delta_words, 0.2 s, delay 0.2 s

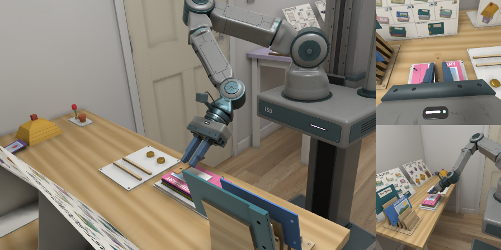R -33 424 710, -59 58 -56, -69 0 73, 19. Base. Camera 515, -4 41 91, 100 9 0

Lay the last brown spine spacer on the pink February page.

R right 55 down 12 near 46 tipaway 0 close 19 B500500500
